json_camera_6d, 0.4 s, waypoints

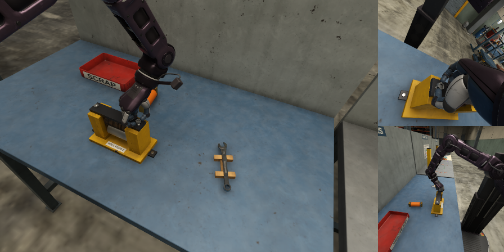R -145 -8 618, -5 69 72, -73 47 -49, 7, tips 15 25 90, 15 53 91, 5 36 62, -8 34 53, -18 33 49. Base. Camera 573, 5 -69 -72
{"arm": {"position": [-0.145, -0.008, 0.618], "rotation": [0.680, 0.553, -0.482, -0.732, 0.469, -0.494], "gripper": 0.007, "thumb": [0.015, 0.025, 0.090], "index": [0.015, 0.053, 0.091], "middle": [0.005, 0.036, 0.062], "ring": [-0.008, 0.034, 0.053], "little": [-0.018, 0.033, 0.049]}, "base": [0.000, 0.000, 0.000]}

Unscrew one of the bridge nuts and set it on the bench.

{"arm": {"position": [-0.143, -0.009, 0.618], "rotation": [-0.182, 0.710, -0.681, -0.982, -0.169, 0.086], "gripper": 0.008, "thumb": [0.015, 0.025, 0.090], "index": [0.015, 0.053, 0.092], "middle": [0.005, 0.036, 0.062], "ring": [-0.008, 0.034, 0.055], "little": [-0.018, 0.034, 0.049]}, "base": [0.000, 0.000, 0.000]}
